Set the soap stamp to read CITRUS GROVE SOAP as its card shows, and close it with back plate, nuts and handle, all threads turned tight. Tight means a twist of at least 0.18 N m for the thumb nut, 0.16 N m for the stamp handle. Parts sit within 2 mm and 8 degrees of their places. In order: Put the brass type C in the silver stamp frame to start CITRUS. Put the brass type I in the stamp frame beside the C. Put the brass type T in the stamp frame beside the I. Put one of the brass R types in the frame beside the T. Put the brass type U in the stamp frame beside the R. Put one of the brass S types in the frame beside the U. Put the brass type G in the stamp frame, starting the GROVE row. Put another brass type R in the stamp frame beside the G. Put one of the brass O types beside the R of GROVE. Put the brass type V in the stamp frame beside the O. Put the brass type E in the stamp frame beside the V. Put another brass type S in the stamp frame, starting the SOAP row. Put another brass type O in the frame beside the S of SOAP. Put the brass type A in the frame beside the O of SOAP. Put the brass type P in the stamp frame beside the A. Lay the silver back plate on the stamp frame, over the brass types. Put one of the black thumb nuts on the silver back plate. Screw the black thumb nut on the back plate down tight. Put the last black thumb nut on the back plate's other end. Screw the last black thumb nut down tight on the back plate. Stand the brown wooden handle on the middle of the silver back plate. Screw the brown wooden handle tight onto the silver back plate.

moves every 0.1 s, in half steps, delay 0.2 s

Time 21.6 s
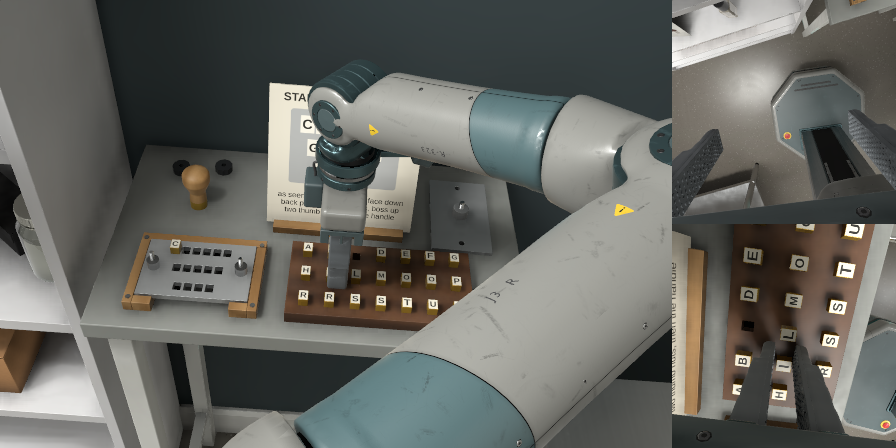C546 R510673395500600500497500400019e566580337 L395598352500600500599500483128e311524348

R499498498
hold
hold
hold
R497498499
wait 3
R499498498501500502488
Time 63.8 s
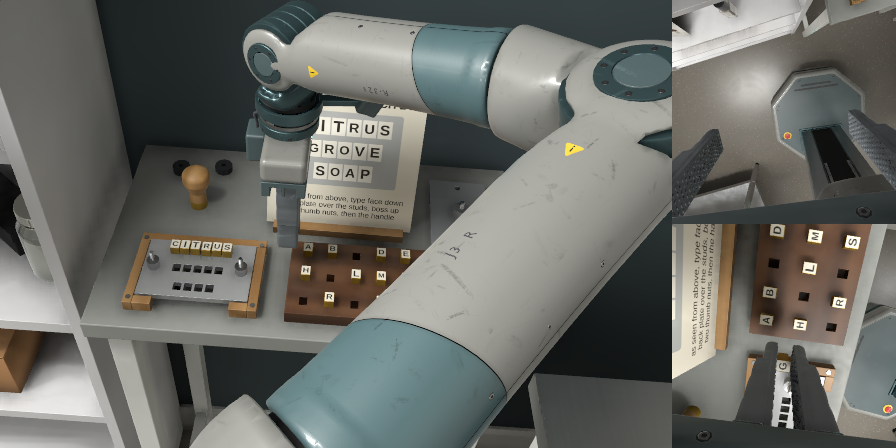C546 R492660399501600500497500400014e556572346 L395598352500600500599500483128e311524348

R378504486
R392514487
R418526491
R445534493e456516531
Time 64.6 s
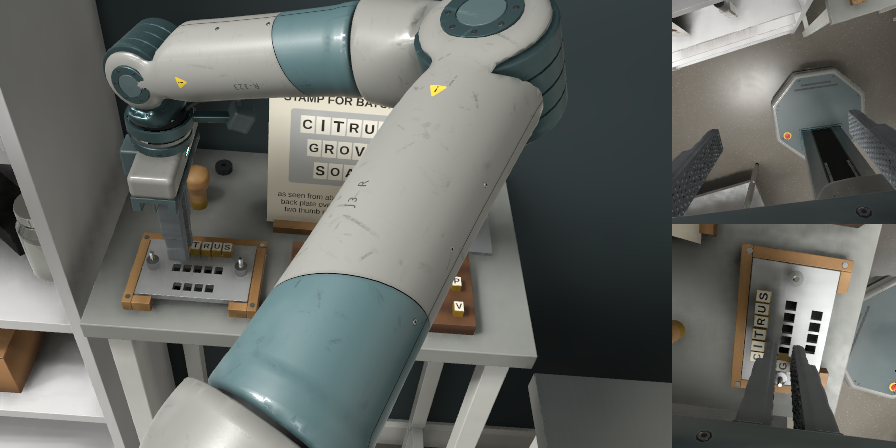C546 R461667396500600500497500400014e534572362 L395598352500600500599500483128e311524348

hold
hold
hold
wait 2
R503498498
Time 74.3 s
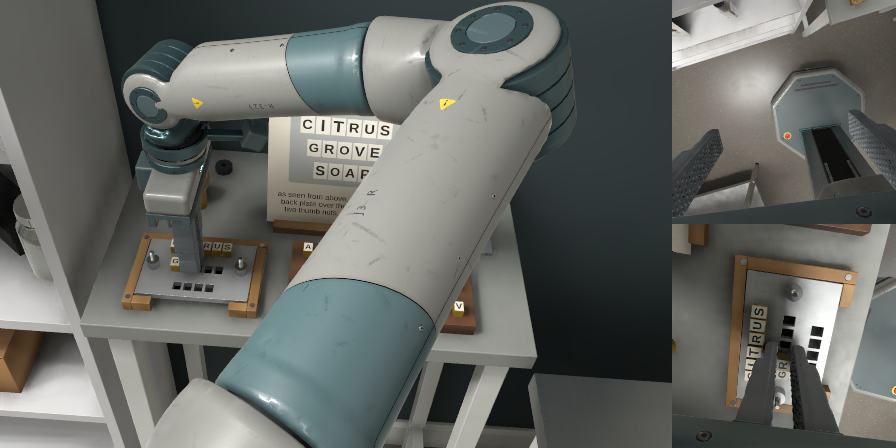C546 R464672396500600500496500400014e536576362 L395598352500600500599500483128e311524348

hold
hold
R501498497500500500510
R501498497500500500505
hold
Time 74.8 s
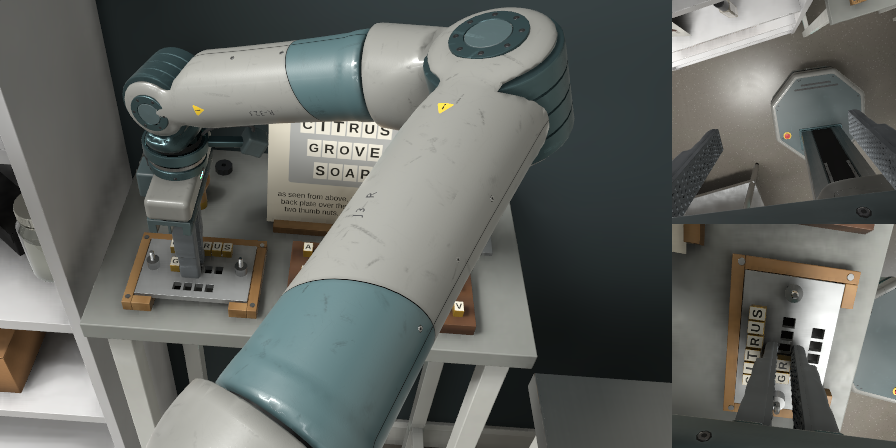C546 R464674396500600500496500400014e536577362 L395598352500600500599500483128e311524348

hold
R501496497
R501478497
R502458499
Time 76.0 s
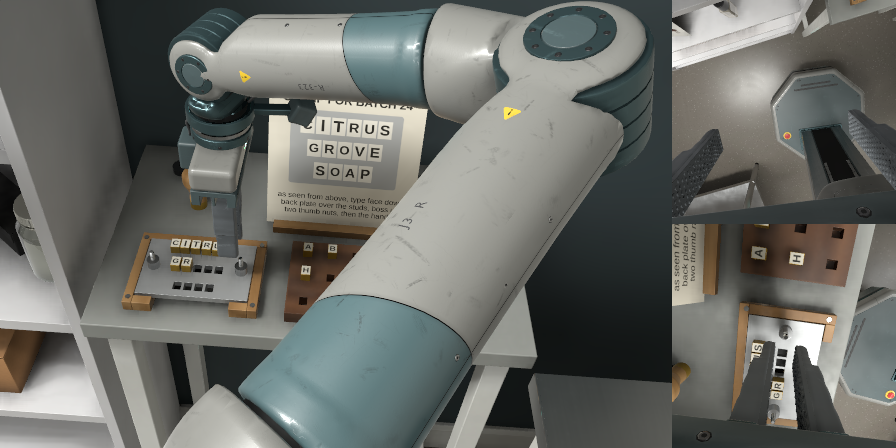C546 R479661396500600500496500400019e547570354 L395598352500600500599500483128e311524348

R636500494e576516425
R636498494e570518426
R636498494502498499500e564518424
R634500495e556518430
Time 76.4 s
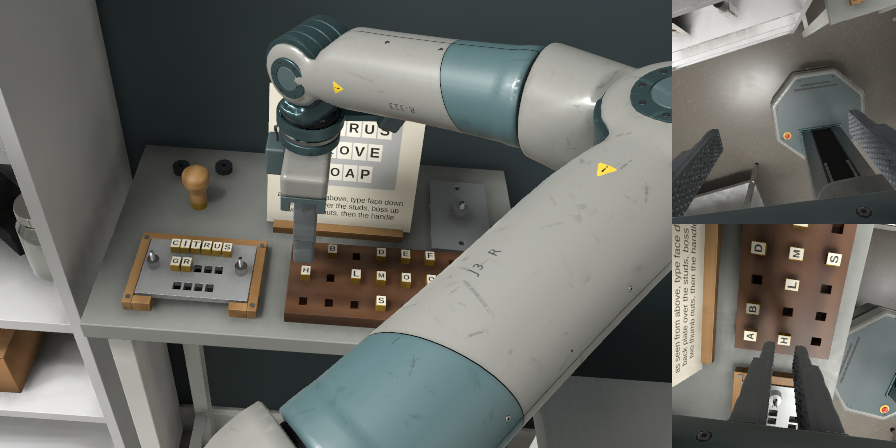C546 R505661395499600500496500400019e564573337 L395598352500600500599500483128e311524348

R627506494
R611516495499500498500
R583526495
R554536496
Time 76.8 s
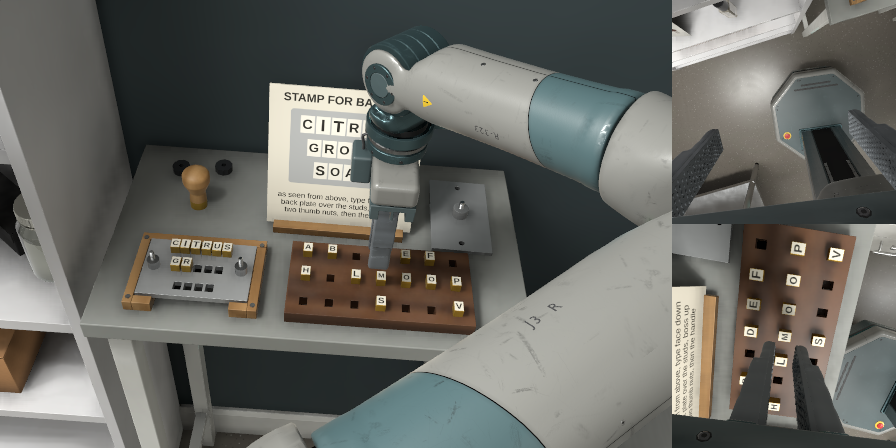C546 R525662394499600500497500400019e572575327 L395598352500600500599500483128e311524348

R528540497
R511540498
R503536498
R499528498
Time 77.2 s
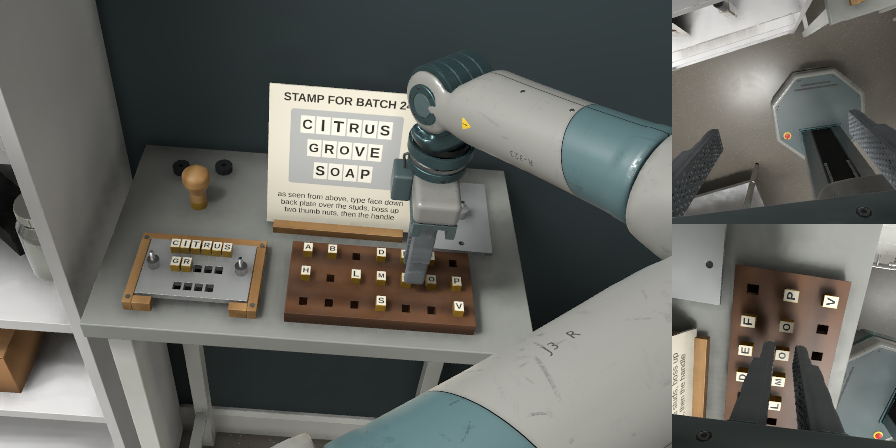C546 R534668394499600500497500400019e576580323 L395598352500600500599500483128e311524348

R499518498
hold
hold
hold
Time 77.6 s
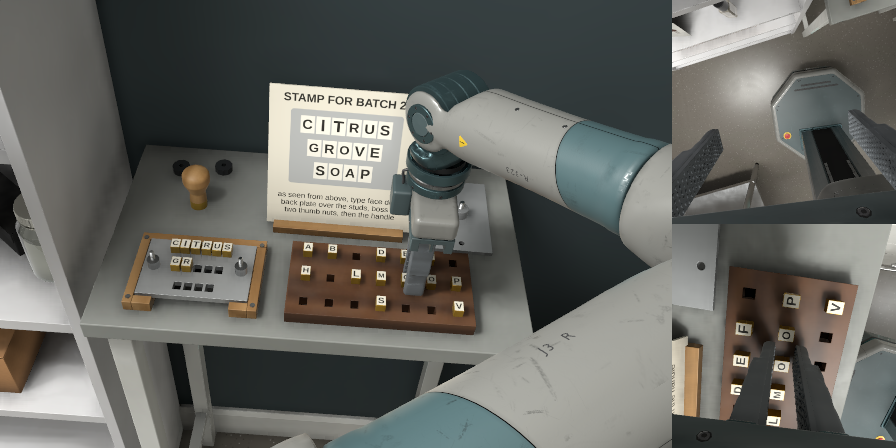C546 R534673394500600500497500400019e576582323 L395598352500600500599500483128e311524348

hold
hold
R497496499
hold
hold
R496498498500500500489
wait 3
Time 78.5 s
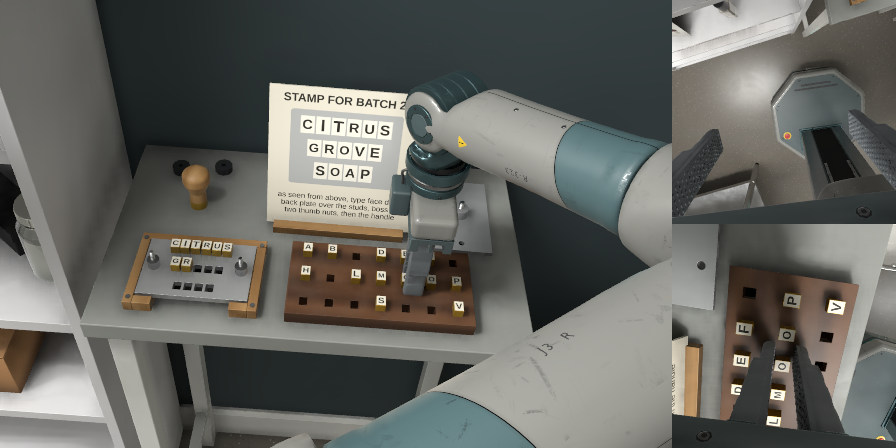C546 R534673394500600500497500400014e576582323 L395598352500600500599500483128e311524348

R499488498
R499468498e497482499
R493450497
R485440498
R462444499
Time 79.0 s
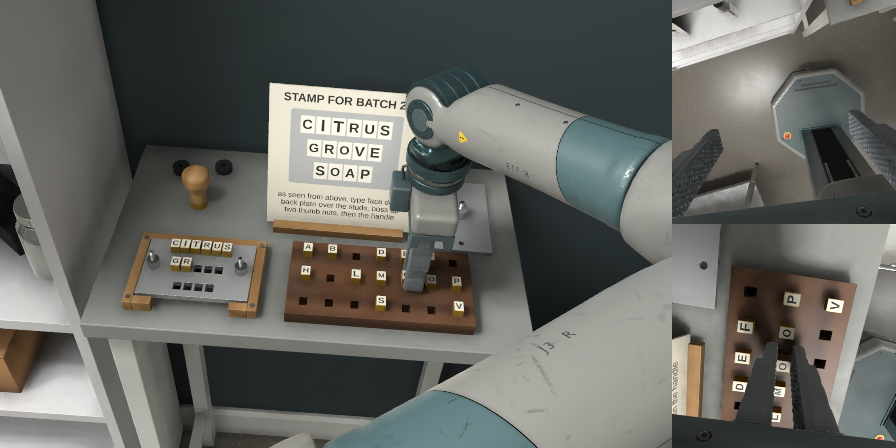C546 R534671394500600500497500400014e576581323 L395598352500600500599500483128e311524348

R433452500
R406466502
R385480503e453476563
R374490500e446476569
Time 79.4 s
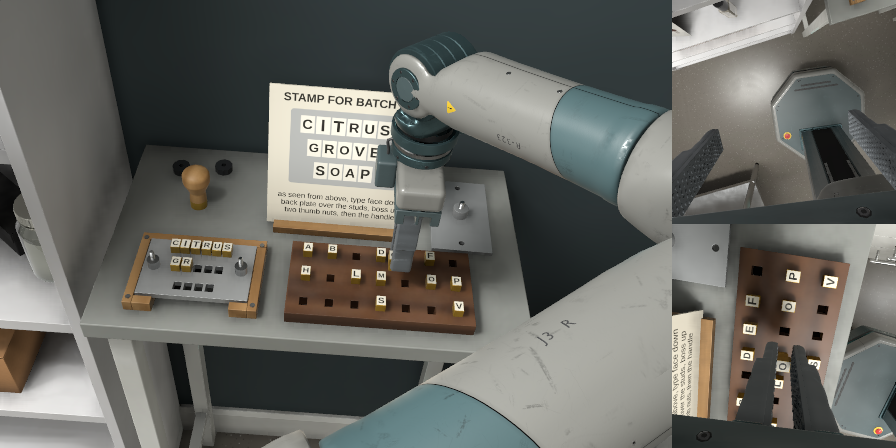C546 R527662394500600500497500400014e574577324 L395598352500600500599500483128e311524348

R370496500e439478573
R368498501
R368498501
R368498501
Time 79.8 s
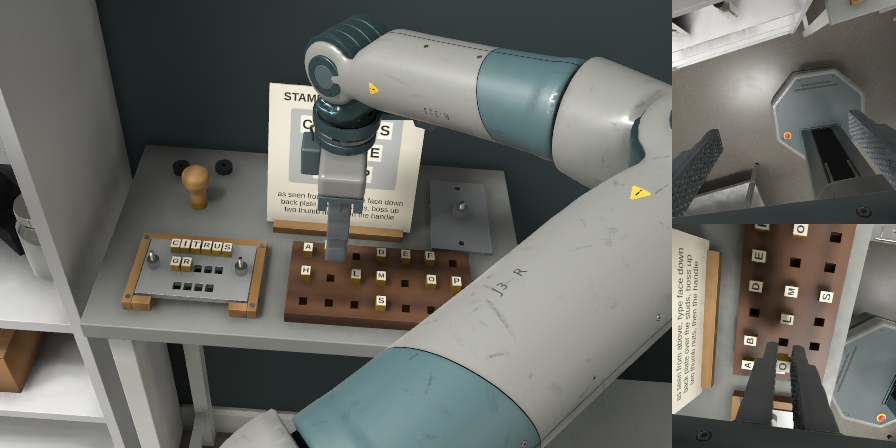C546 R506660395500600500497500400014e566573335 L395598352500600500599500483128e311524348

R368498501
R374502500e416490571
R383508499
R404518499
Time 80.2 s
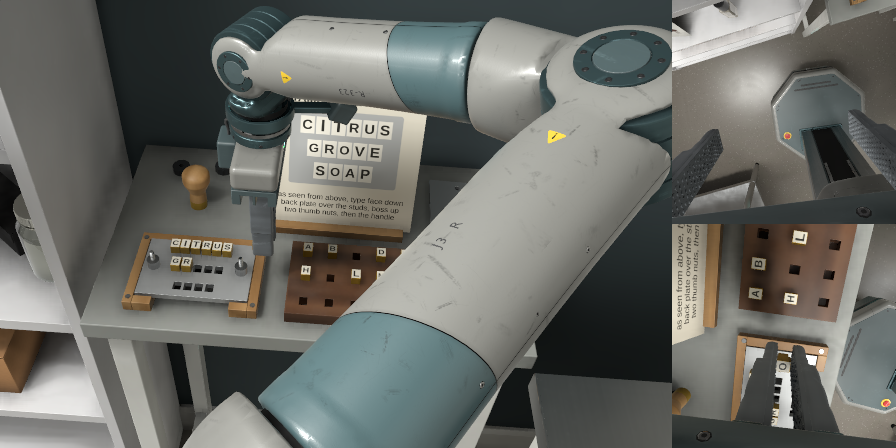C546 R484660396500600500497500400014e554571348 L395598352500600500599500483128e311524348

R432530499501502502500
R460538498
R483538499
R495530499
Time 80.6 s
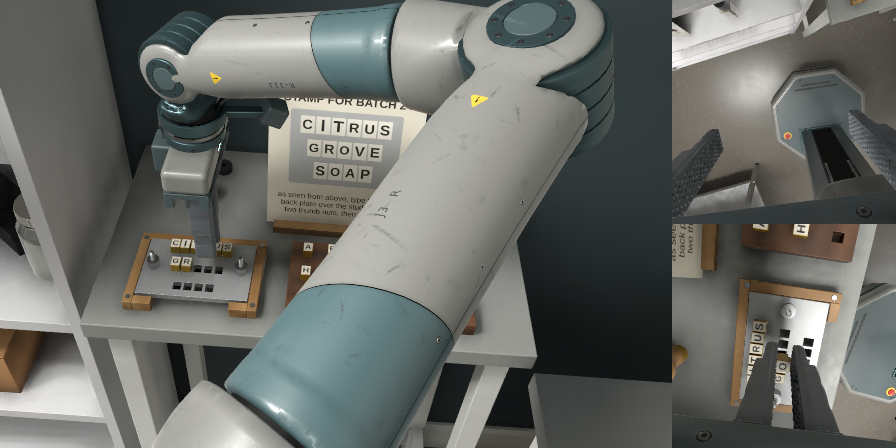C546 R468665396500600500496500400014e540571359 L395598352500600500599500483128e311524348

hold
hold
hold
hold
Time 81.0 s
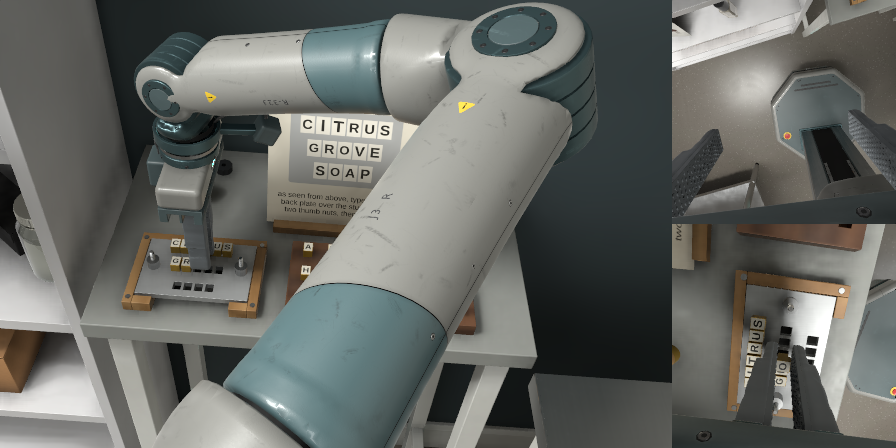C546 R467669396500600500496500400014e539574360 L395598352500600500599500483128e311524348

hold
hold
R503500498
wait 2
R501498497
hold
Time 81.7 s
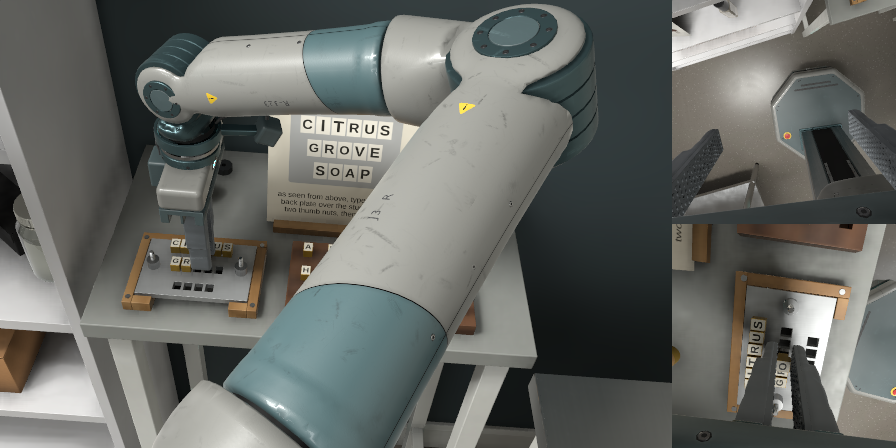C546 R468669396500600500496500400014e540574360 L395598352500600500599500483128e311524348

hold
R501502497
R499506498
R501512497
R499514498
R501518497
R501518497
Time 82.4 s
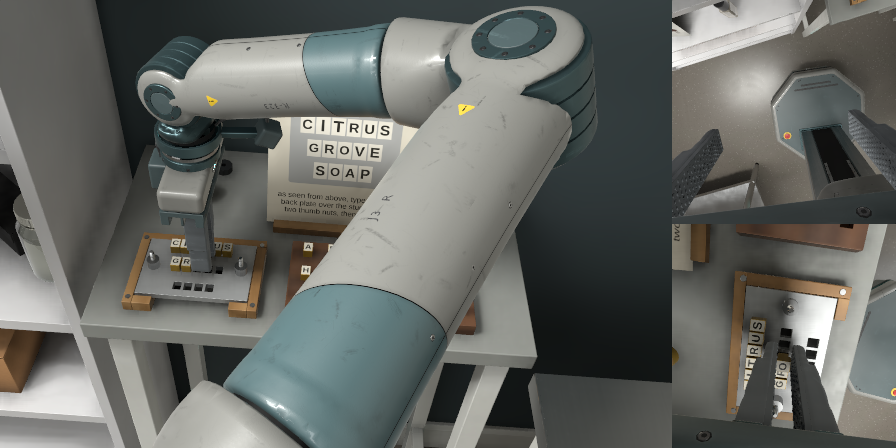C546 R468671396500600500496500400014e540575360 L395598352500600500599500483128e311524348

hold
hold
hold
R502500499500498500510
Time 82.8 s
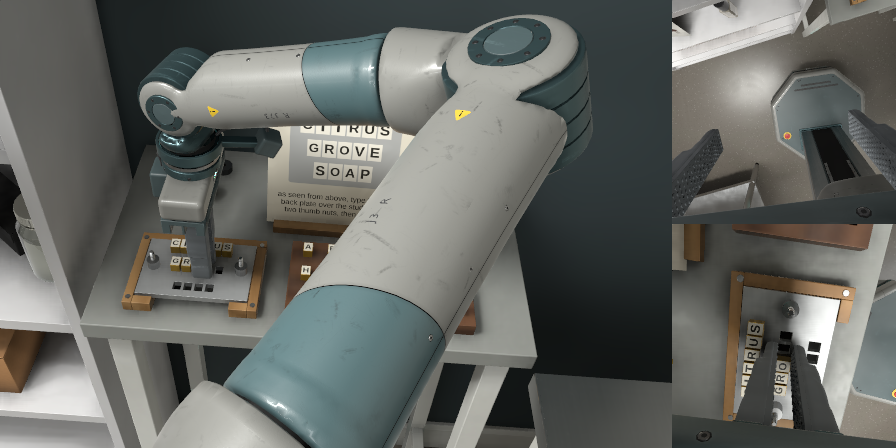C546 R468673396500600500496500400014e539577360 L395598352500600500599500483128e311524348

R502500499500498500505
hold
R499498498
R499494498
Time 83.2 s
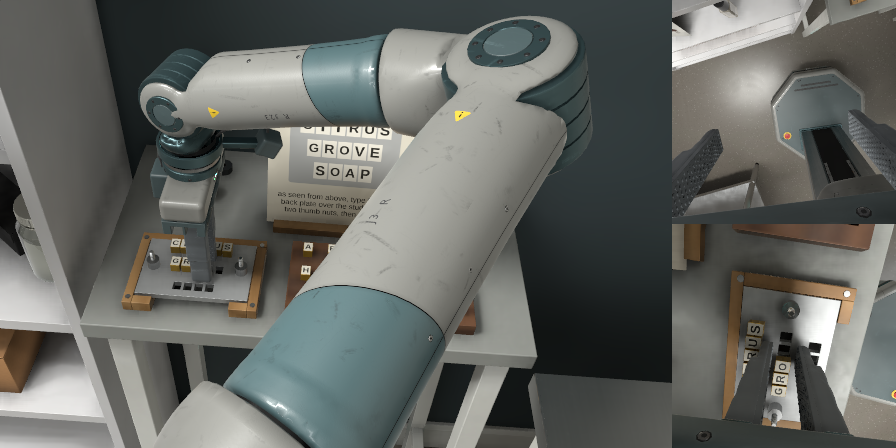C546 R468674396500600500497500400019e540577360 L395598352500600500599500483128e311524348

R499476498
R502456496e500472493
R511444496
R526442494
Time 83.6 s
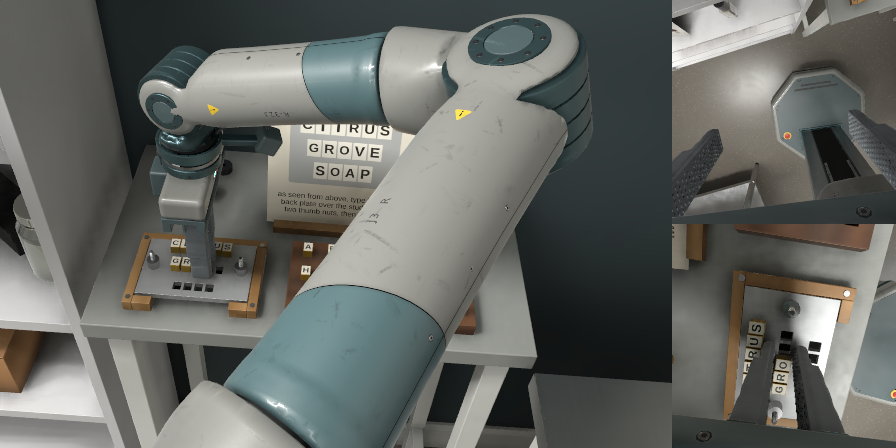C546 R468672396500600500497500400019e539577360 L395598352500600500599500483128e311524348

R557452490
R587464486
R614480481e581496433
R627490478
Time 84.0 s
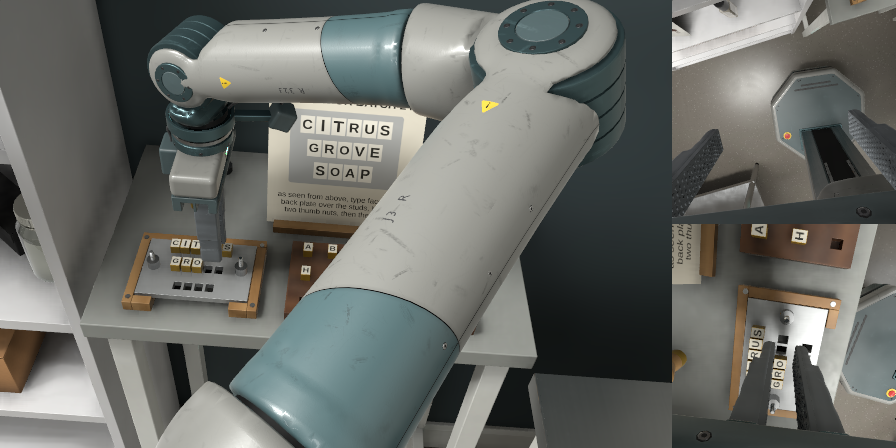C546 R473663395500600500497500400019e543571356 L395598352500600500599500483128e311524348

R633496477
R636498478
R637498477e580516411
R637500477e572516410
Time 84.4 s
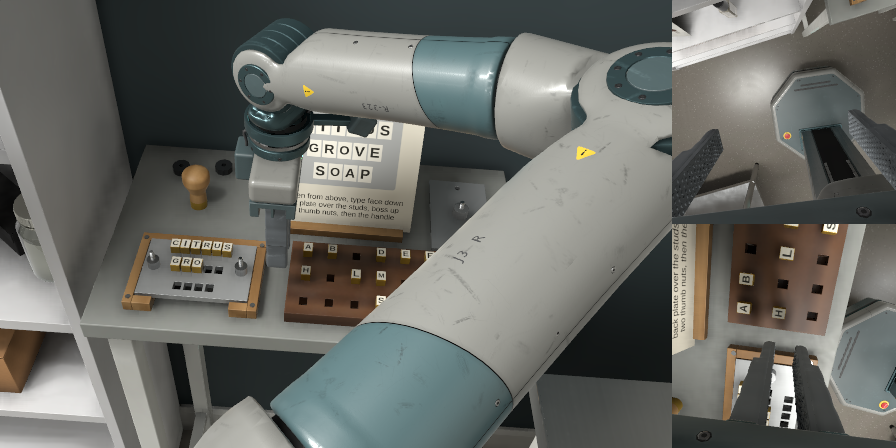C546 R494661392499600500497500400019e558571344 L395598352500600500599500483128e311524348

R636498478e563516414
R636500478e558520414
R634498479e550518419
R633500477
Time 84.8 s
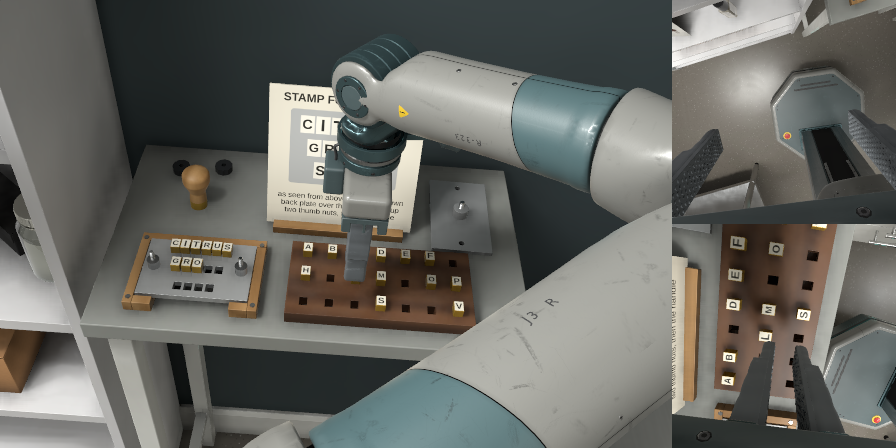C546 R518661389499600500497500400019e571574328 L395598352500600500599500483128e311524348

R624506478
R612514480
R584526485
R557536490
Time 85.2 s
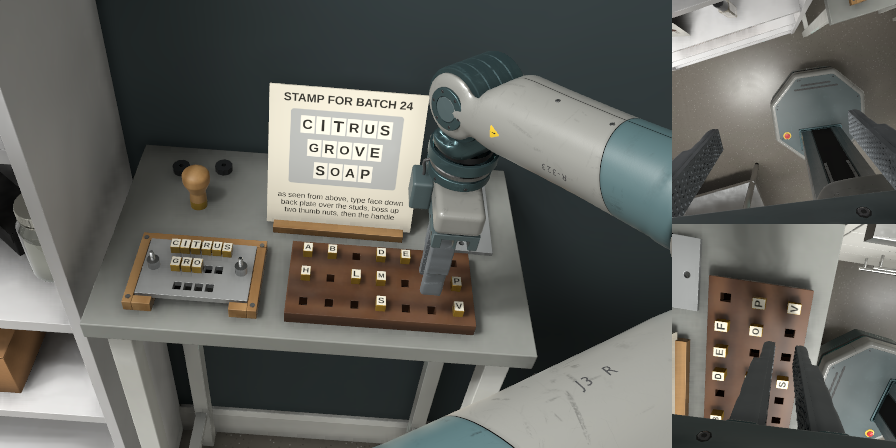C546 R542662385499600500497500400019e581579310 L395598352500600500599500483128e311524348

R529540494
R511540498
R502534499
R499528498
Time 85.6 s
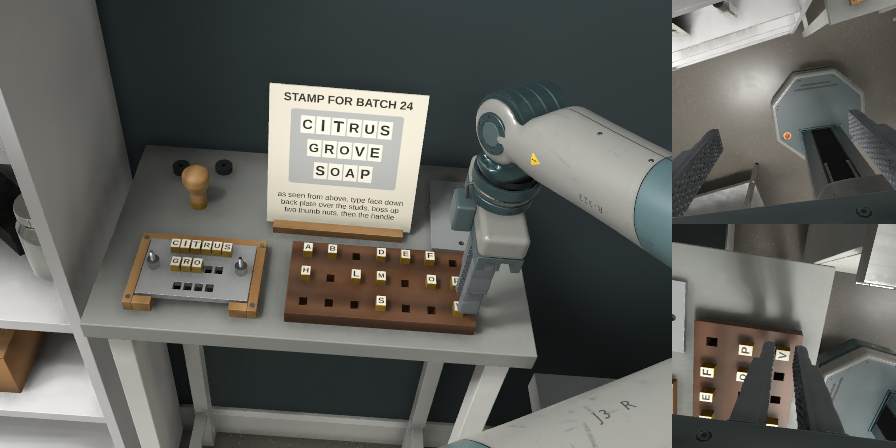C546 R550668384499600500497500400019e583582307 L396598352500600500599500483128e311524348

R497516499
hold
hold
hold
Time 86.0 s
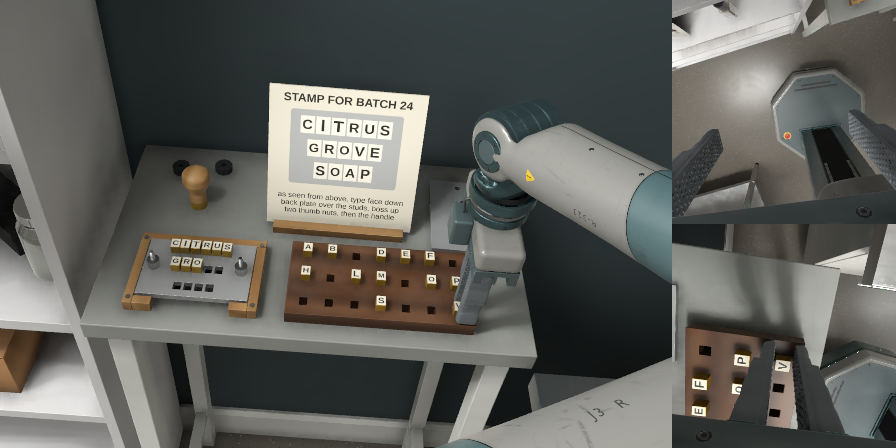C546 R550673384499600500497500400019e583584308 L395598352500600500599500483128e311524348

R498498497
hold
R498498497500500500488
hold
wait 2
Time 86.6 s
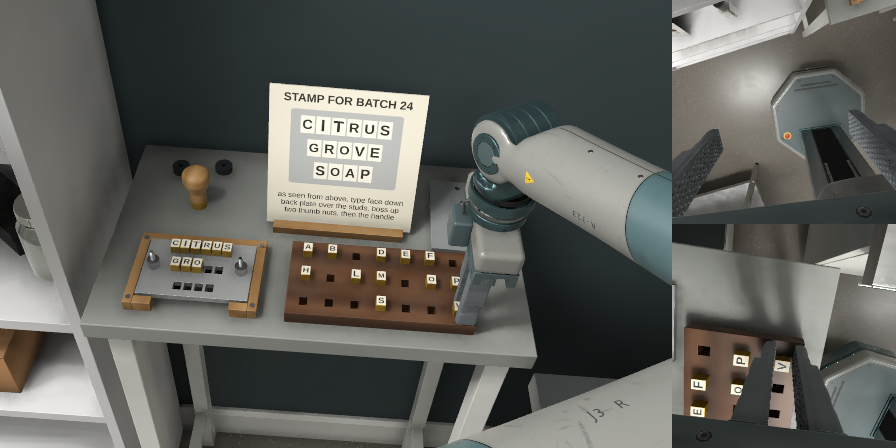C546 R550673384499600500497500400014e583584308 L395598352500600500599500483128e311524348

R499486498
R499468498e497482502
R493450500
R484440500
R461444505
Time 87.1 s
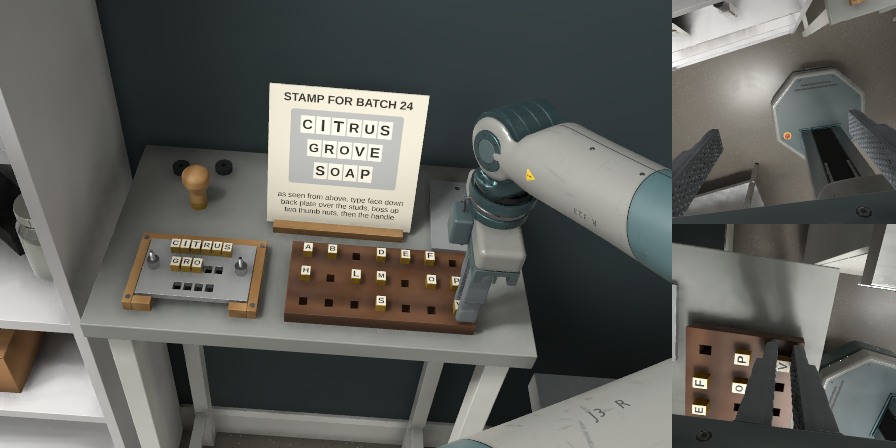C546 R550671384499600500497500400014e583582308 L396598352500600500599500483128e311524348

R433452509
R403466513
R382480517e463472571
R370490517e454472583
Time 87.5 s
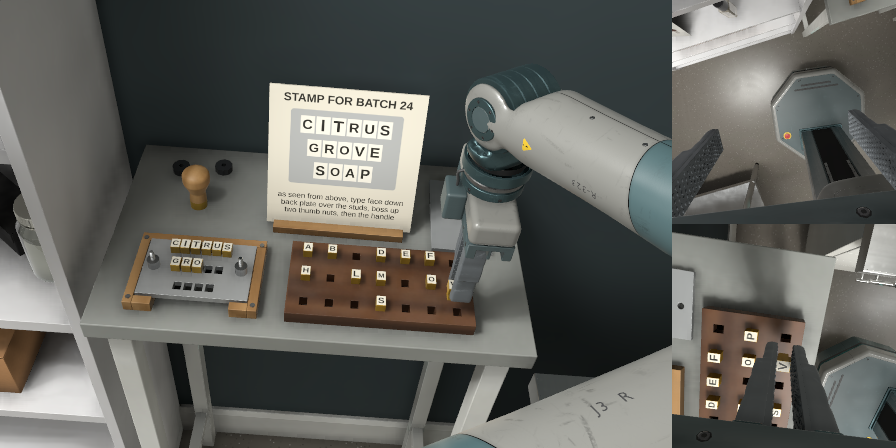C546 R545663385500600500497500400014e582579309 L396598352500600500599500483128e311524348

R366496517
R366496517
R366498517
R367498519e430482590
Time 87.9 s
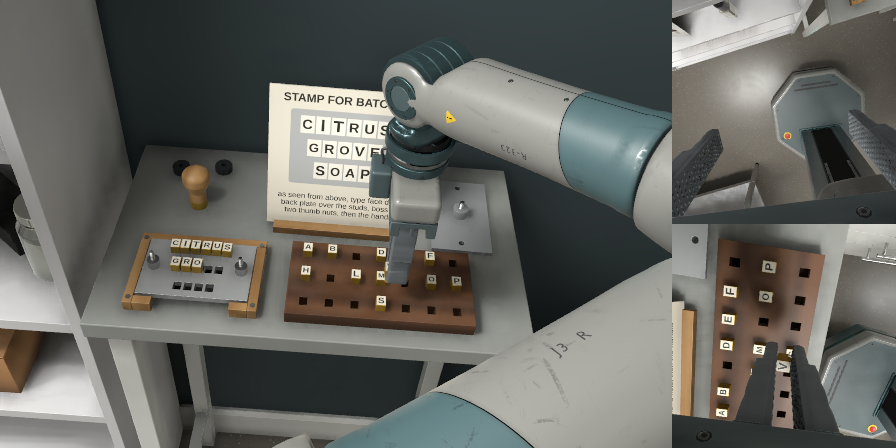C546 R524660388500600500497500400014e575575322 L395598352500600500599500483128e311524349

R367498519e423480590
R367498519
R366498517
R372502516
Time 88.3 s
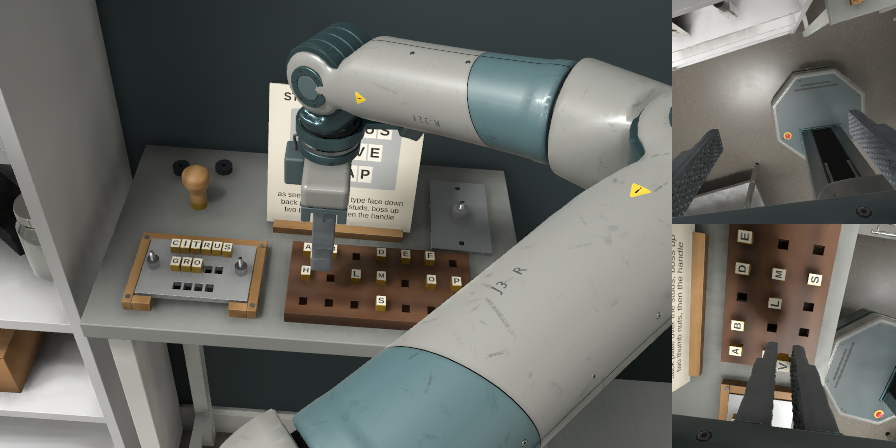C546 R502660391500600500497500400014e564571337 L395598352500600500599500483128e311524348

R383508514
R405518512e427506562
R431530509501502502500e444514547
R458536504e461516532
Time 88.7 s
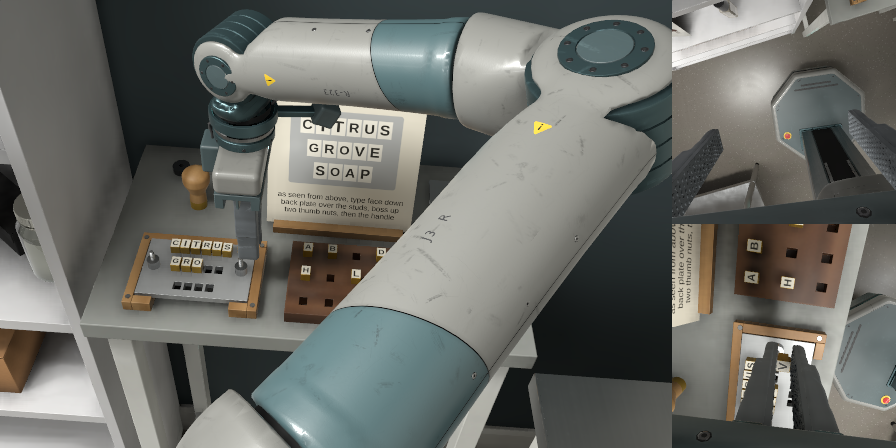C546 R481661395500600500497500400014e550570351 L395598352500600500599500483128e311524348

R479538501e479520519
R493528500e490516511
Re497516507
R501506497
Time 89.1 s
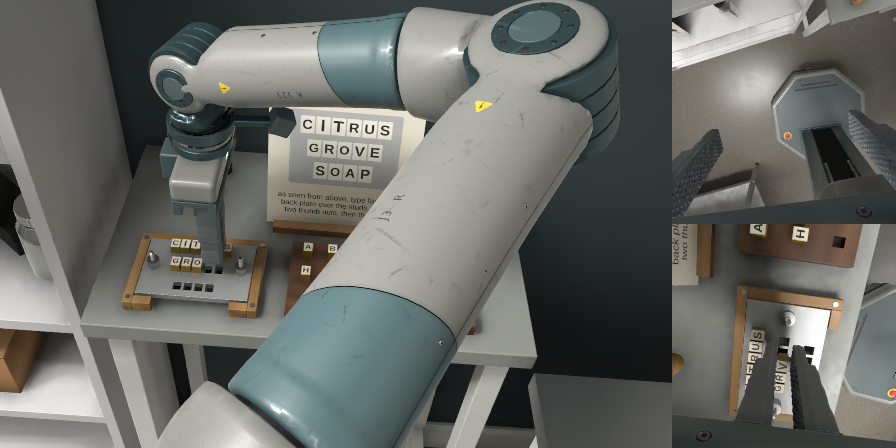C546 R471667396500600500496500400014e542572358 L395598352500600500599500483128e311524348

hold
hold
hold
R502502499
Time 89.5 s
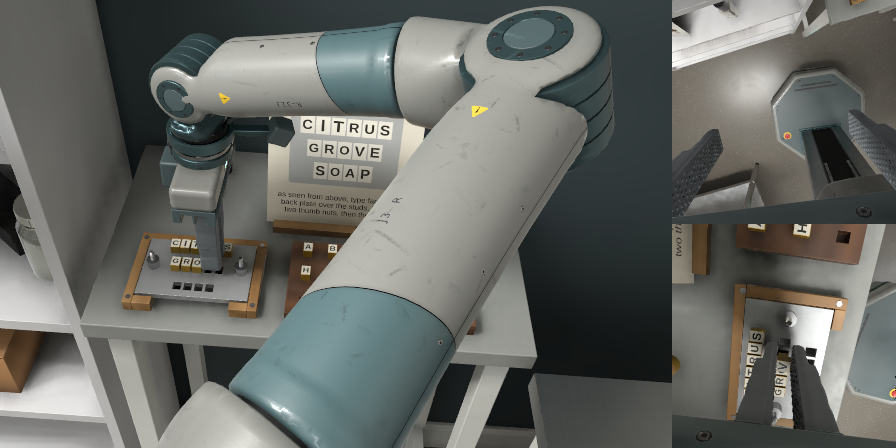C546 R471669396499600500496500400014e542574358 L395598352500600500599500483128e311524348

R502506499
R502512499
R501516497
R501518497
R501516497
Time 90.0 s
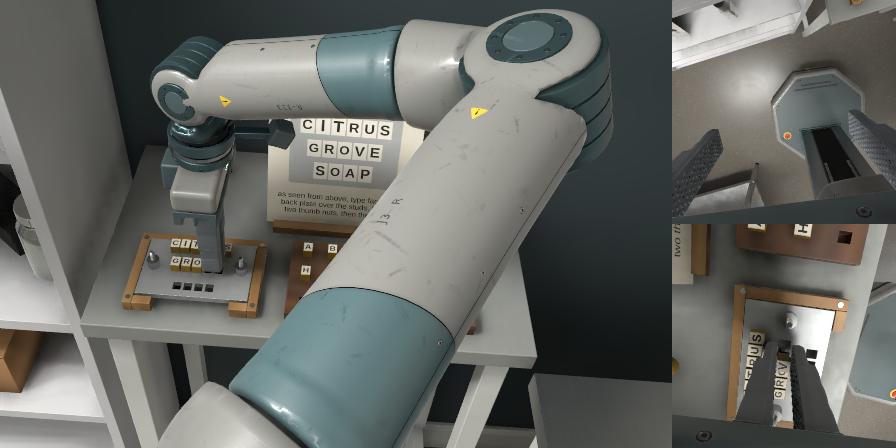C546 R471670396500600500496500400014e542575358 L395598352500600500599500483128e311524348

R501512497
hold
hold
hold
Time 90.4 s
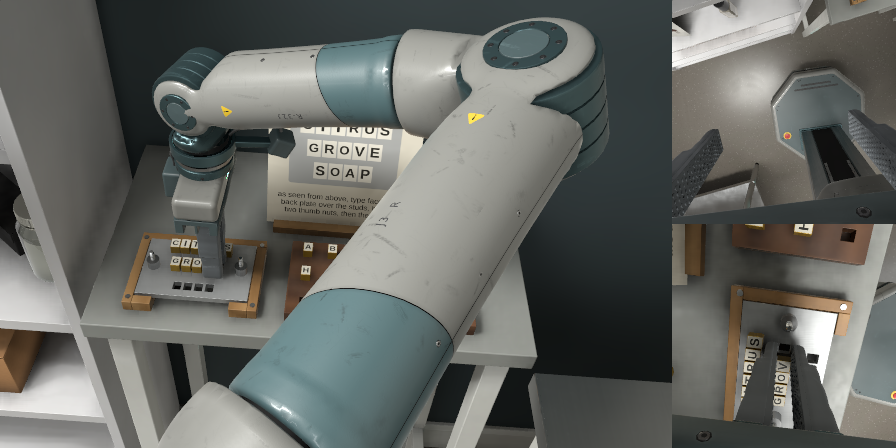C546 R471673396499600500496500400014e542576359 L395598352500600500599500483128e311524348

R501498497500498500510
R501498497500498500505
R500494500
R500476500
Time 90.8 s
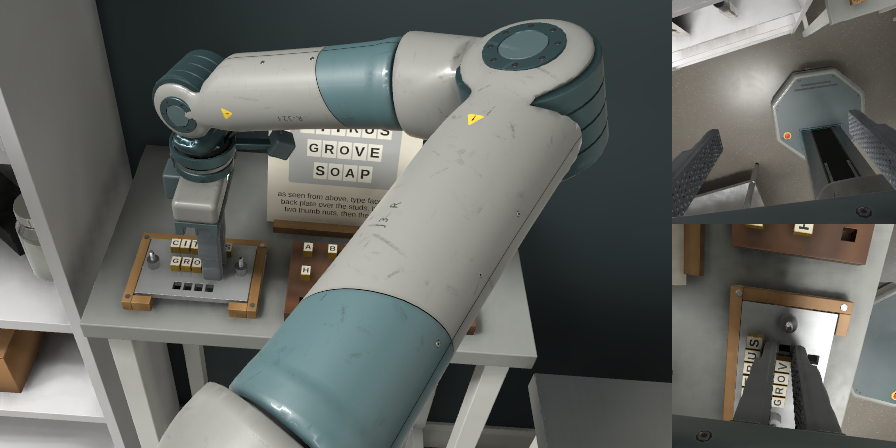C546 R471673396499600500496500400024e542576359 L395598352500600500599500483128e311524348

R502456499
R511446498
R522446498
R549454504
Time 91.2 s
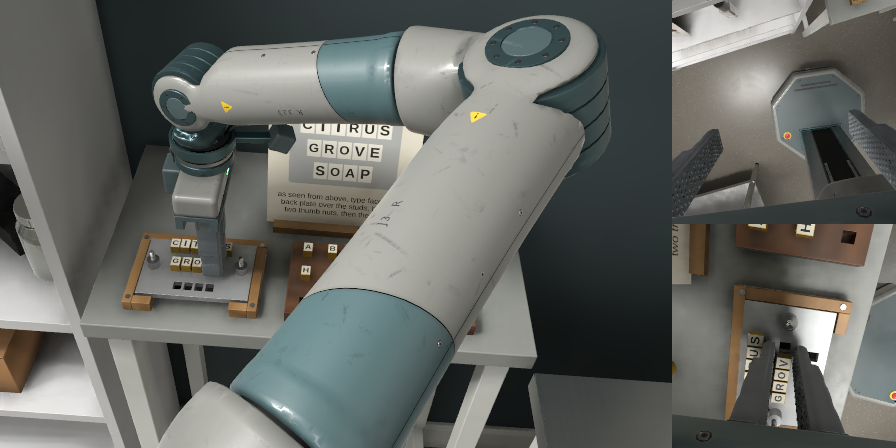C546 R471669396499600500497500400019e543574357 L395598352500600500599500483128e311524348

R577464508e545488462
R602478511e556496453
R615488513e562502447
R621496512
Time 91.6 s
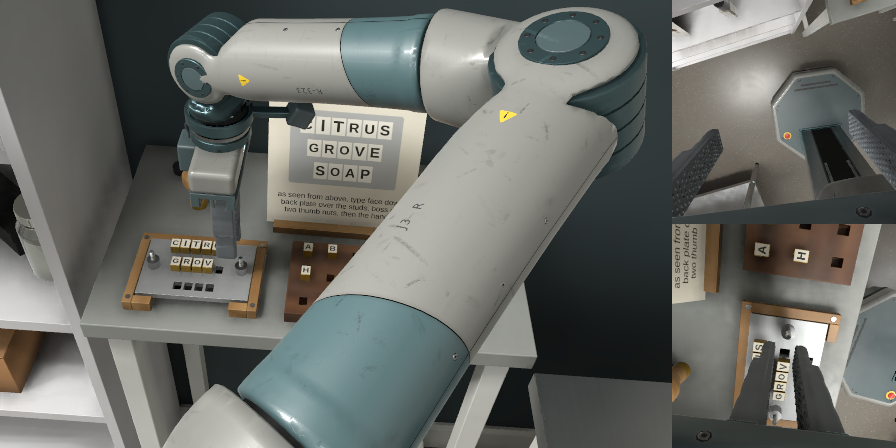C546 R478663397499600500497500400019e547571353 L395598352500600500599500483128e311524348

R624498513
R624498513501500497500
R623498515
R620500515
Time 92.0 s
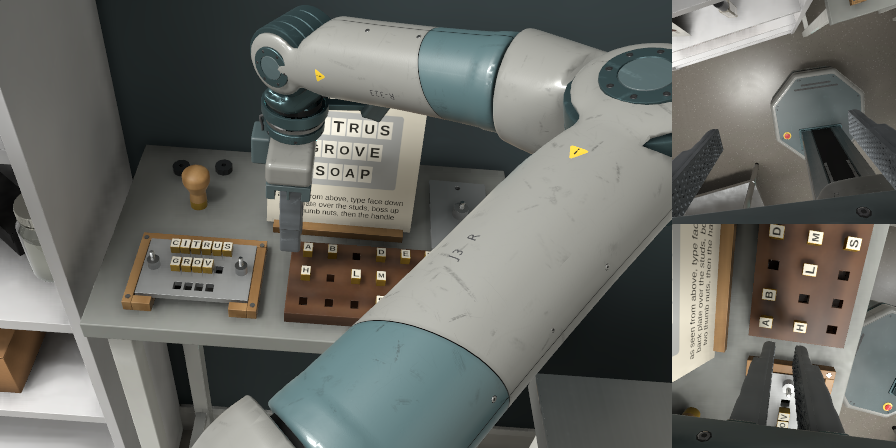C546 R498661400499600500497500400019e559572343 L395598352500600500599500483128e311524348

R620502515e537514457
R612508512e531514463
R599514511e525516471
R574526507e516520484
